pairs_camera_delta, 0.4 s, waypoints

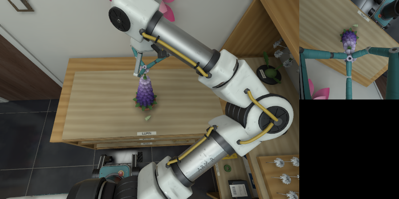R -19 -115 569, -2 41 91, -99 13 -8, 13, tips 0 -12 166, 12 7 168, -11 6 167. Base. Camera 1587, 2 -40 -91

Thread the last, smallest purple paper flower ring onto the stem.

position x=-1 y=+12 z=+29 rotation rx=+0.0 ry=+0.0 rz=+0.0 grip=-13 thumb thumb_x=+0 thumb_y=+2 thumb_z=-1 index index_x=-2 index_y=-1 index_z=-1 middle middle_x=+2 middle_y=-1 middle_z=-1 | base forward=+0 left=+0 turn_left=+0.0
